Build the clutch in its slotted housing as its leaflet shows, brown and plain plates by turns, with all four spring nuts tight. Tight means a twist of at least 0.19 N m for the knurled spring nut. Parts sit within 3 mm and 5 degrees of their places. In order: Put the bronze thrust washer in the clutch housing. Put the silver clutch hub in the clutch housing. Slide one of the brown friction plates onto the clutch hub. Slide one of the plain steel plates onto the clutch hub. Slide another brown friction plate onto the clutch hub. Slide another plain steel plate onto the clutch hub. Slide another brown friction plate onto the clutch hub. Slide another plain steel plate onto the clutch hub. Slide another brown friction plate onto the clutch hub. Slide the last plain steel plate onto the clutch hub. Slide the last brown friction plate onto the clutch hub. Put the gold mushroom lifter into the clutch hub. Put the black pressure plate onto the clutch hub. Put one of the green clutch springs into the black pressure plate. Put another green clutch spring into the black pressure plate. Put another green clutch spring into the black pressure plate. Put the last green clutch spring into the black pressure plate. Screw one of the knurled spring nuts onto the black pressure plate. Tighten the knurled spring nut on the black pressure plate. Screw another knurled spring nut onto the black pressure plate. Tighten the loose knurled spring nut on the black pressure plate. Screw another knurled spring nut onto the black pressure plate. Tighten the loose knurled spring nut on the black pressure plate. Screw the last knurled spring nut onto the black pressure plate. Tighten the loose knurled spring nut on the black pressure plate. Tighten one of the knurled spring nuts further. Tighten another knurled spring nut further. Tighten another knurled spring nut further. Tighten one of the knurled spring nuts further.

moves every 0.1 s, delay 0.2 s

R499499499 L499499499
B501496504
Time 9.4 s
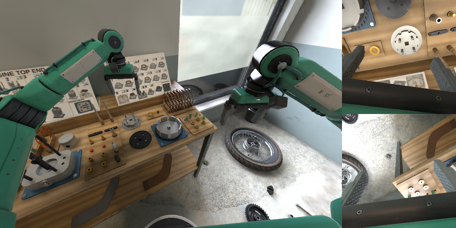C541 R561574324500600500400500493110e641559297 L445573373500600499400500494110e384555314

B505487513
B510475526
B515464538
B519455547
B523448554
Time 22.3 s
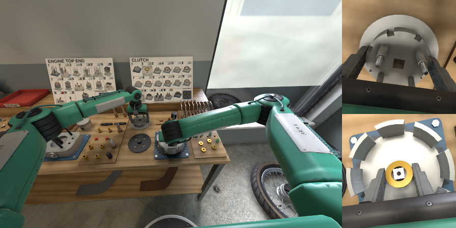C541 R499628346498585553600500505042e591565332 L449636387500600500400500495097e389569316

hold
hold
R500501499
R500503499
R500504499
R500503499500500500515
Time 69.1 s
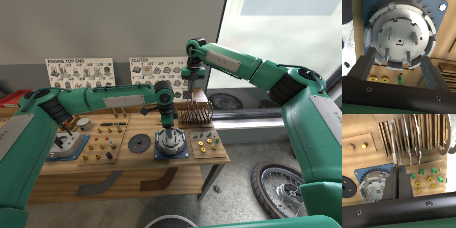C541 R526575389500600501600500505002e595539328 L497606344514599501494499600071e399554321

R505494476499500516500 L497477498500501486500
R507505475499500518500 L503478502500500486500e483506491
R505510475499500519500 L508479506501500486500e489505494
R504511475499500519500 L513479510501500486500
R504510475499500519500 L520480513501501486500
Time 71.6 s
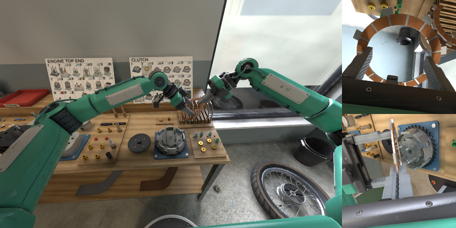C541 R532578359430571497571570503002e638565300 L526588360571571502495501600084e404568322

hold
hold
R499499499500500500515
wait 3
R501497499 L498501498500500500512
R507491499e503493497 L493505498500500501500
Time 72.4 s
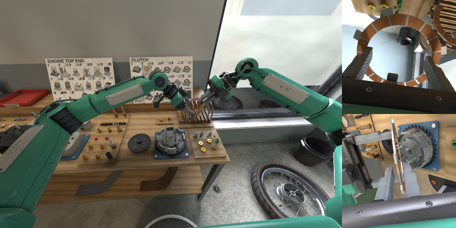C541 R532578359430571497571571503017e638565300 L526588360570571503495501600084e404568322

R513489503500500498500e502493498 L487510496500500504500
R518496512501500492500e495493506 L483514491500500511500
R519507521501500486500e488491514 L480518488499500516500e500492501
R517515527501500482500e483489520 L479517488499500518500e502483502
R514518529501500481500 L479517487499500519500
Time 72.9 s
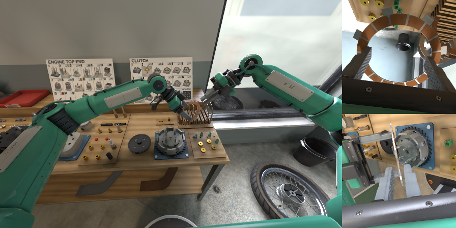C541 R539577363435576497576565504017e637562302 L521595358562578502495501600087e401567322

R514518529501500481500 L479514487499500519500
R515519528501500480500 L479515486499500519500
R515519528501500480500 L479515486499499519500
R514519529502500480500 L478516486499499519500
R515518529502500480500 L479517487499500519500
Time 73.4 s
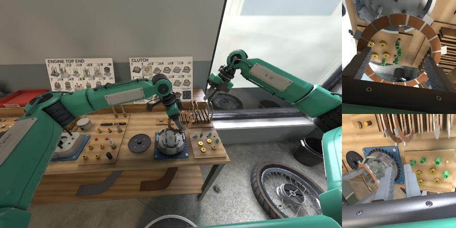C541 R548587379465594498594535505017e626556313 L509603351531595501495501600087e404556323

R514516527501501481500 L481520488499500517500
R512513522501501484500 L486527491499500513500e510499503
R507509515502500489500 L491530494500500508500
R503504507 L496525497
R501500501501500498500 L499517498
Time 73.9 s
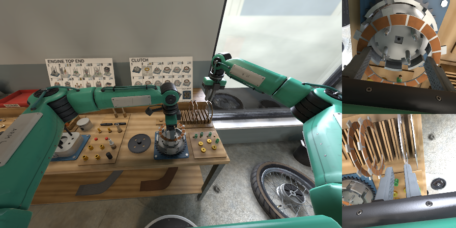C541 R555596393497600499600503505017e614553321 L500616345502600499494501600087e409554324

R499498499500500499500 L499508499
hold
R499499499 L499499499
hold
hold
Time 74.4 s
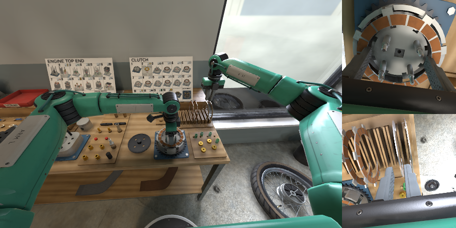C541 R556596394500600500600500505017e614553321 L500622345500600500494500600087e409557324

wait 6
R499505499 L499502499
R499512499 L499505499
R499518499 L499506499
R499521499 L499505499
R499519499 L500504499
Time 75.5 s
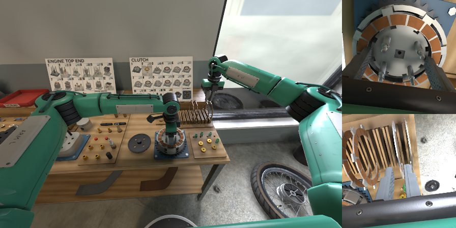C541 R556600395500600500600500505017e614555321 L499624345500600500494500600087e409558324

R500514499 L500503499
R500506499
hold
hold
hold
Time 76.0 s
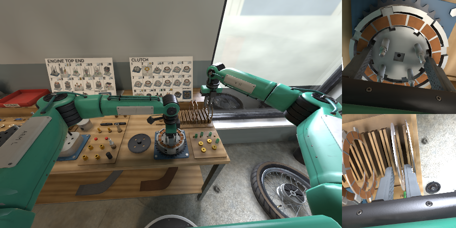C541 R556608395500600500600500505017e614558321 L499625345500600500494500600087e409558324

L500499499500500500500
hold
R499499499500500500483 L500499499500500500490
L500499499500500500490
L499499499500500500495
L499499499
hold
